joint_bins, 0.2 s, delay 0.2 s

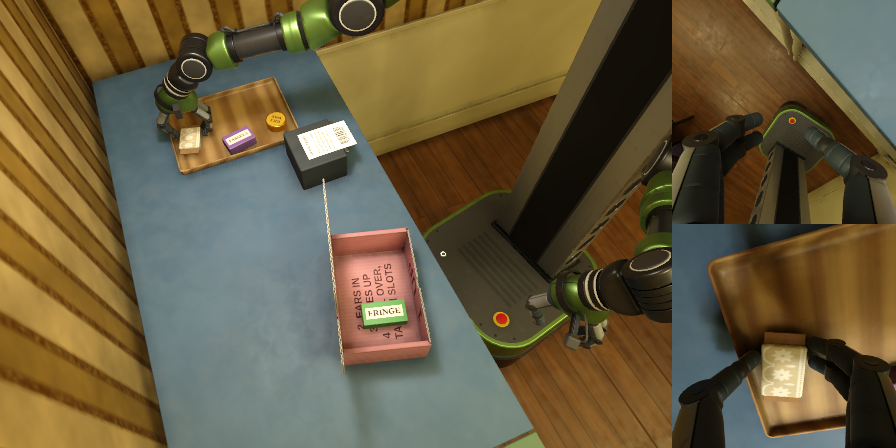R joints 30 46 33 4 -37 165, 684 -577 24, -2 -10 -99, -94 33 -1, 51, tips 0 -34 146, 12 34 147, -12 34 147. L joints 22 -14 129 37 -107 110, 360 276 101, -4 8 -100, 46 -88 -9, 46, tips 0 32 146, 12 -31 147, -12 -31 147. Torso joints 606. Base. Camera 814 317 921, -26 -45 -86, -83 55 -3

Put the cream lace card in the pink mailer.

128 128 128 128 128 128 67 128 130 127 128 128 128 128 128 128 128 128 128 128 128 128 93 128 128 128 128 128 128 128 128 128 128 128 128 128
